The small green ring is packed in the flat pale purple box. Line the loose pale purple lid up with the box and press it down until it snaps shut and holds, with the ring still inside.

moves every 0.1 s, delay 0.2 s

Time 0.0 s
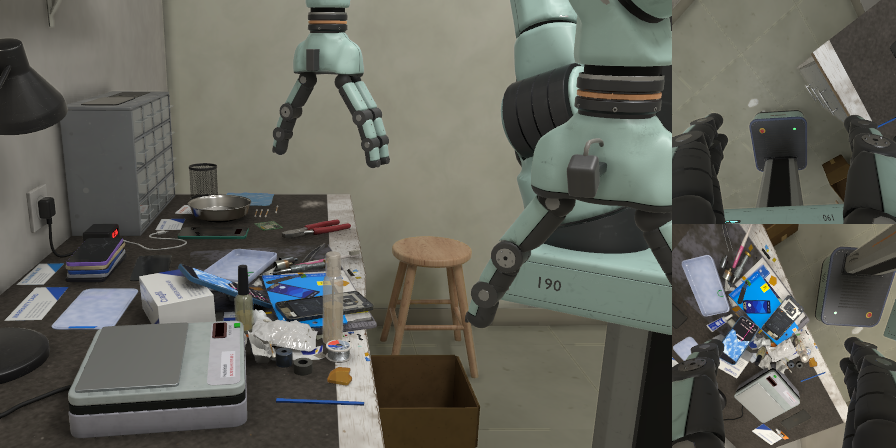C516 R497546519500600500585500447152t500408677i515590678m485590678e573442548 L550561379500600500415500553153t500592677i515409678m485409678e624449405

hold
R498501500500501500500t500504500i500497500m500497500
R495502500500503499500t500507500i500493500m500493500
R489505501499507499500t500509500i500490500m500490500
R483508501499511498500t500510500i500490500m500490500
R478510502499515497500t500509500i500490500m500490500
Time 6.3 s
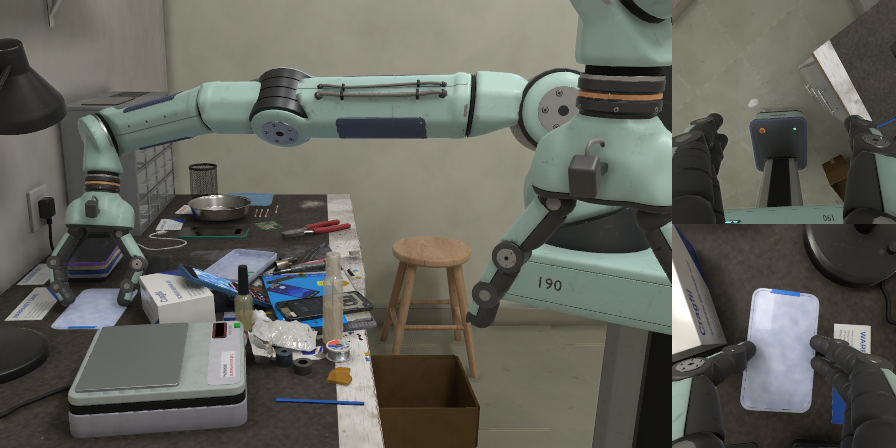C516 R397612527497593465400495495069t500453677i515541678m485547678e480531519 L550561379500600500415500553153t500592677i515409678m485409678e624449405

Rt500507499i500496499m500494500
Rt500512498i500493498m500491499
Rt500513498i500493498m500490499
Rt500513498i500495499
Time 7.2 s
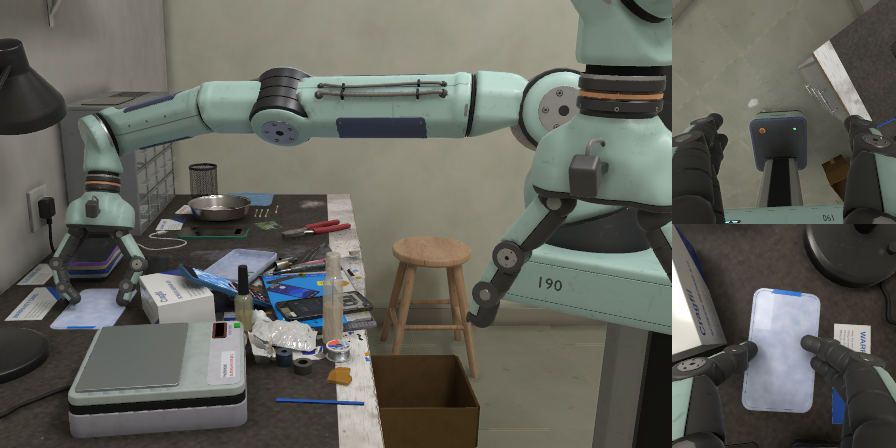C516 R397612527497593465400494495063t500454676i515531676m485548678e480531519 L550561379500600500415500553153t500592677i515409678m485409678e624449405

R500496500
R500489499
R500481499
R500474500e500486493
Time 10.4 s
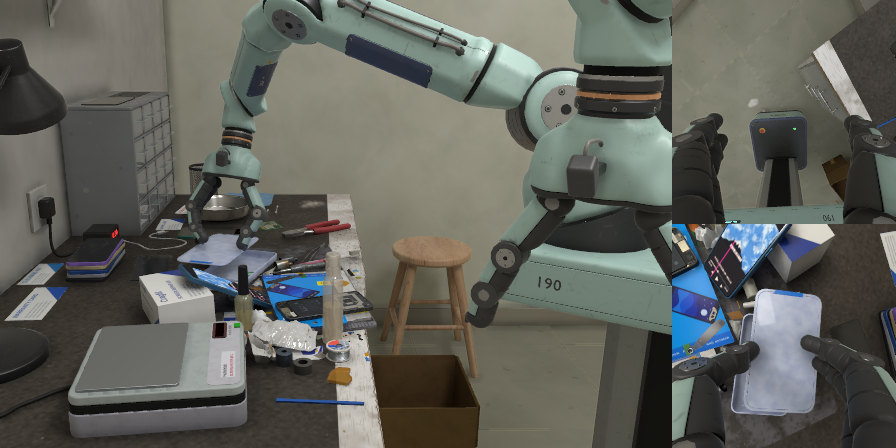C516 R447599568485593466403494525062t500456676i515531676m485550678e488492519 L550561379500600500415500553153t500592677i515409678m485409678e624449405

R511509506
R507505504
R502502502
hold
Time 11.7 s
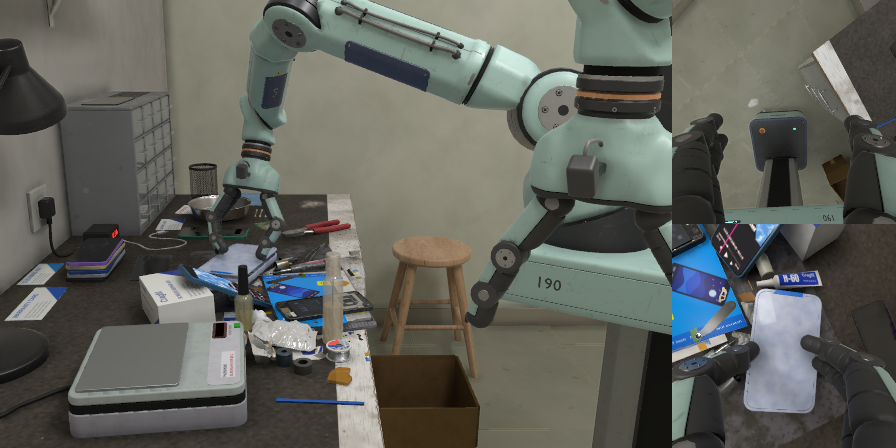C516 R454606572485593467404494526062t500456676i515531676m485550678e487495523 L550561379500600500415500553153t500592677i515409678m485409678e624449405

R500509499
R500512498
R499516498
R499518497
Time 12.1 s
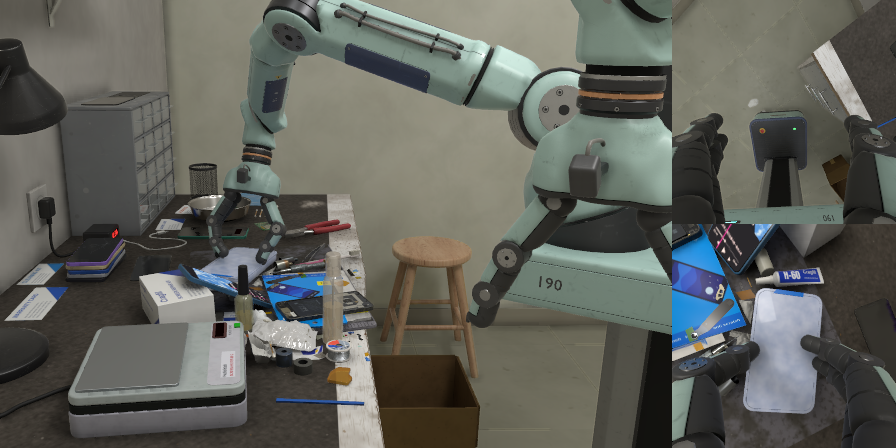C516 R454607573485593467404493526062t500456676i515531676m485551678e487496524 L550561378500600500415500553153t500592677i515409678m485409678e624449405

R499520497
R499521497
R499522497
hold
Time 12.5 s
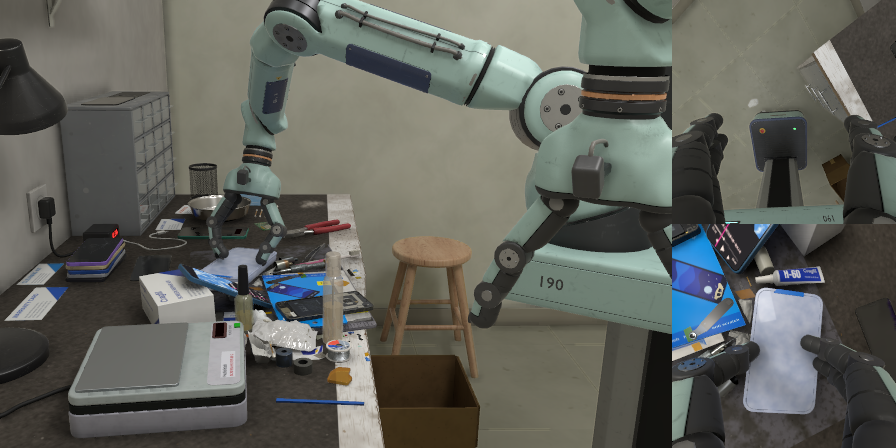C516 R454608572484593467404493526062t500456675i515531676m485551677e487497524 L551561378500600500415500553153t500592677i515409678m485409678e624449405

hold
R499520497
R499518497
R500513498
R500509499
R500504499
R501499500e499501499
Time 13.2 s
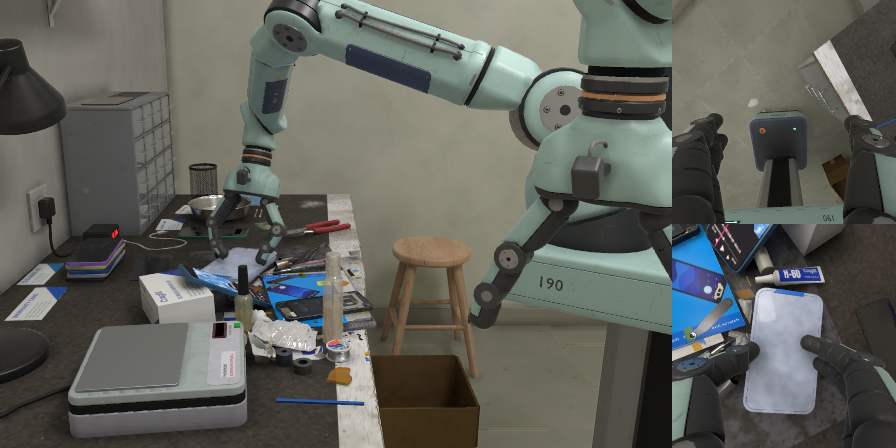C516 R454608572485593467404493526062t500457675i515531676m485551677e487496524 L551561378500600500415500553153t500592677i515409678m485409678e624449405

R501496500
R500494500
R500494501
hold
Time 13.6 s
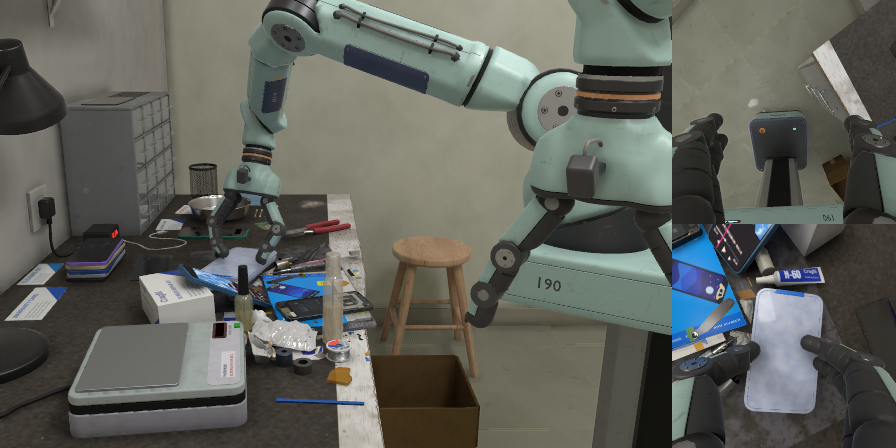C516 R454607573485593467404494526061t500457676i515531676m485551678e487496523 L550561379500600500415500553153t500592677i515409678m485409678e624449405

R500499500
hold
hold
hold
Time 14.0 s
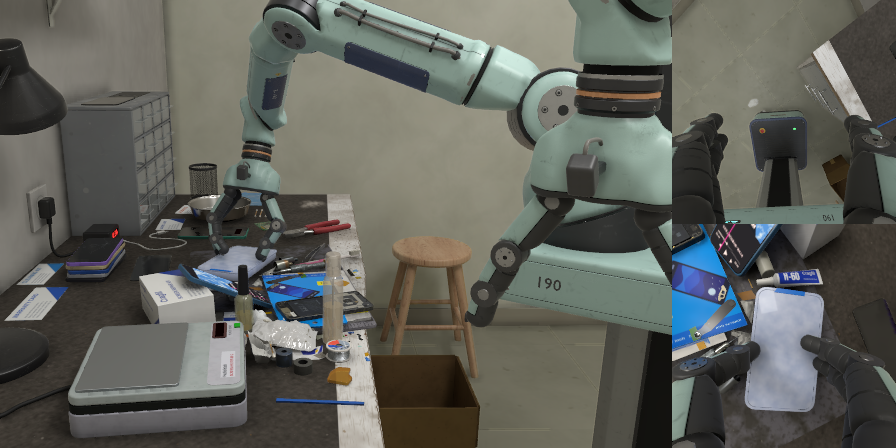C516 R454606573485593467404494526061t500457676i515531676m485551678e487495523 L550560379500600500415500553153t500592677i515409678m485409678e624449405

R500501500
R501502500
R501503500
R500503500
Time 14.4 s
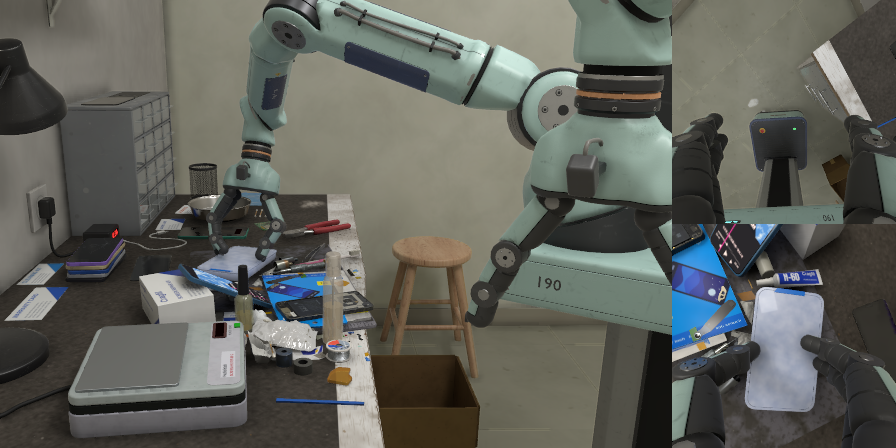C516 R454606573485593467404494526061t500457676i515531676m485551678e487495523 L550560379500600500415500553153t500592677i515409678m485409678e624449405

R500502500
R500502500
Rt500504499i500506501m500490499
Rt500495501i500515502m500497500
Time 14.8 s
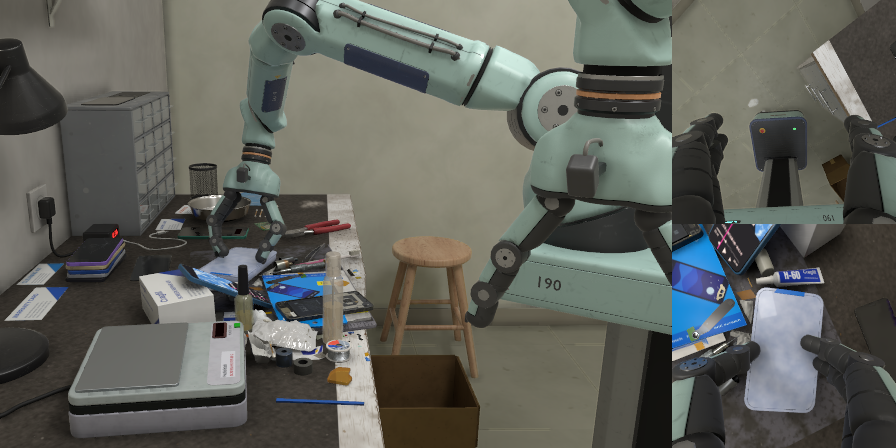C516 R454607573485593467404494526061t500457676i515531676m485551678e487496524 L550561379500600500415500553153t500592677i515409678m485409678e624449405

Rt500489501i500521502m500501500
Rt500488501i500517501m500503500
R500500500t500490500
Rt500493499
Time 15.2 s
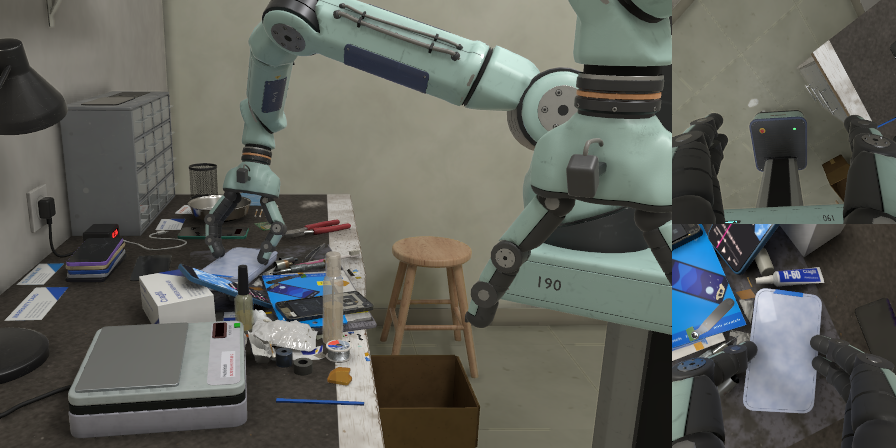C516 R454607573485593467404494526076t500451677i515547678m485551678e487496524 L550561379500600500415500553153t500592677i515409678m485409678e624449405

Rt500499500
Rt500502500
R499500500
hold
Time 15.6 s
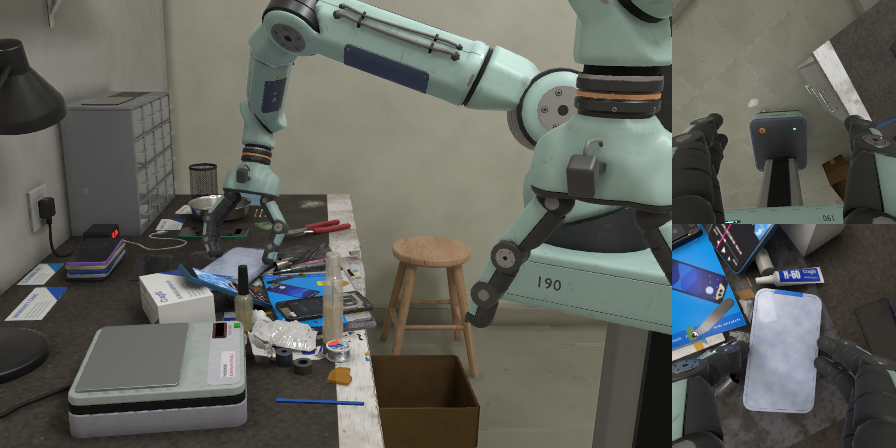C516 R454607573485593467404494526087t500443677i515553678m485553678e487496524 L550561379500600500415500553153t500592677i515409678m485409678e624449405

R499499500
R498499501
R498498501
R499498500
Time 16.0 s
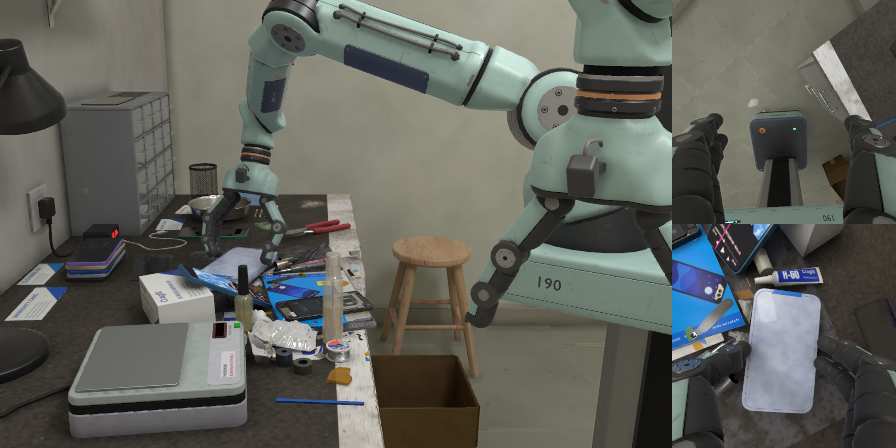C516 R454607573485593467404494526086t500445677i515553678m485553678e487496524 L550561379500600500415500553153t500592677i515409678m485409678e624449405

R500496500
R500494500t500498500i500502500m500502500
R501488501t500495500i500505500m500505500
R501482502t500493500i500507500m500507500
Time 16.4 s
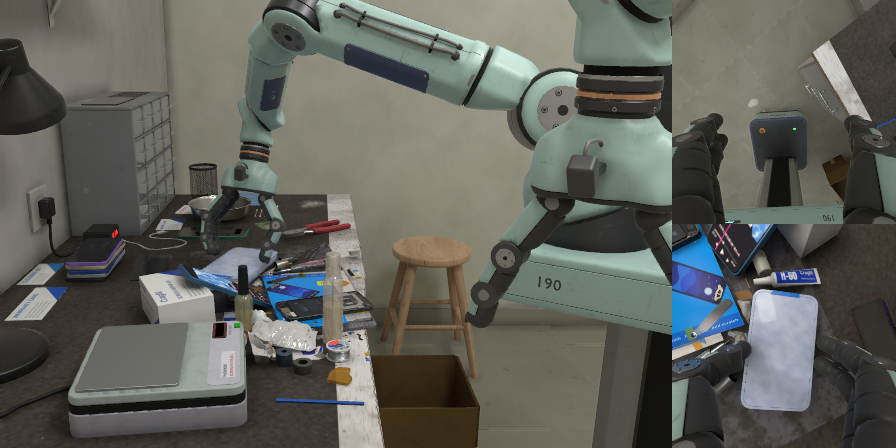C516 R453606573485593467404494526086t500445677i515553678m485553678e487496524 L550561379500600500415500553153t500592677i515409678m485409678e624449405

R502473503
R502467505e508482500
R503462507e509481500
R503461507
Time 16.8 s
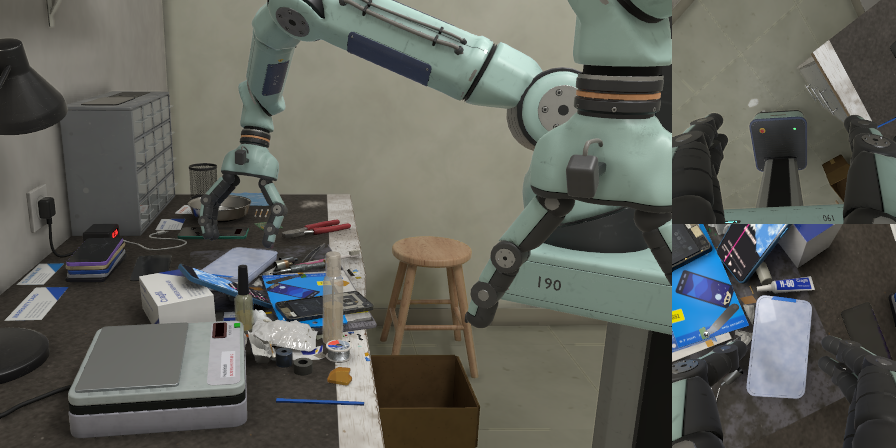C516 R454597574485593467404494526098t500439677i515560678m485560678e489490524 L550561379500600500415500553153t500592677i515409678m485409678e624449405

R503463507
R503469506
R502478504
R501487502
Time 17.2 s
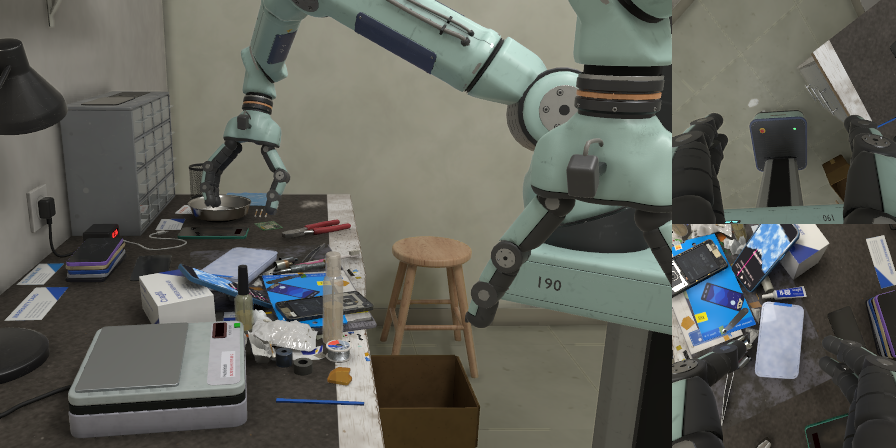C516 R455581577485593467404494526099t500438677i515560678m485560678e494482524 L550561379500600500415500553153t500592677i515409678m485409678e624449405

R500494501
R500498501
hold
hold
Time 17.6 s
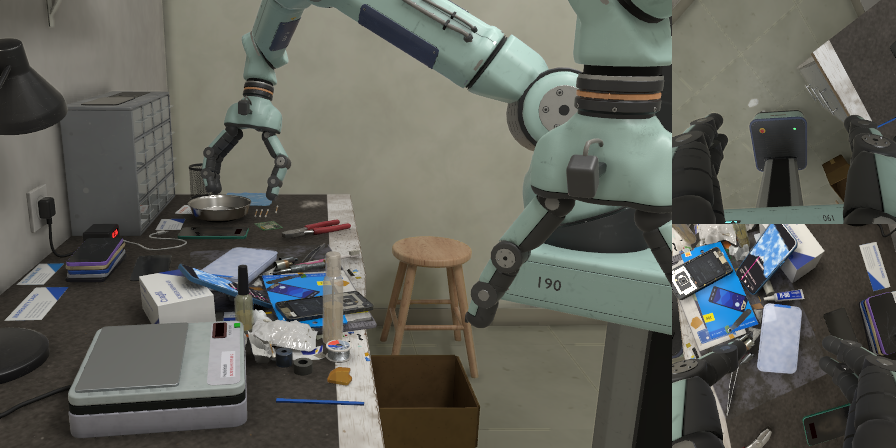C516 R455576578485593467404494526099t500438677i515560678m485560678e496478524 L550561379500600500415500553153t500592677i515409678m485409678e624449405

hold
hold
hold
hold
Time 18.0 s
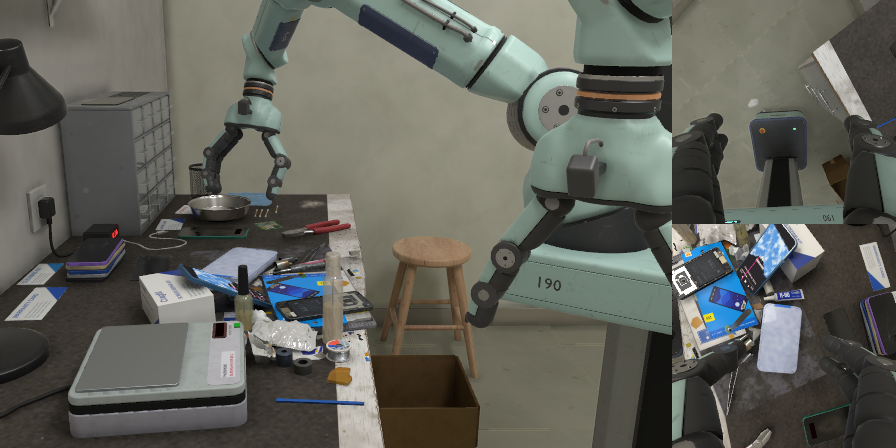C516 R455576578485593467404494526099t500438677i515560678m485560678e496478525 L550561379500600500415500553153t500592677i515409678m485409678e624449405

hold
hold
hold
hold
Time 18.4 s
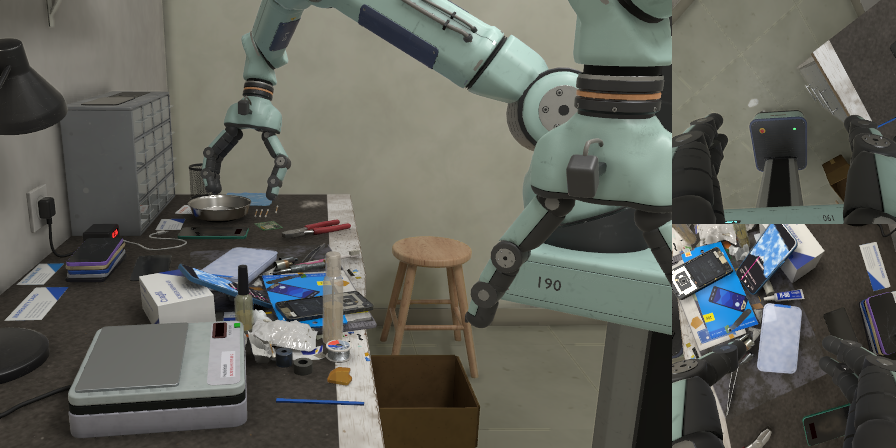C516 R455576578485593467404494526099t500438677i515560678m485560678e496478525 L550561379500600500415500553153t500592677i515409678m485409678e624449405

done
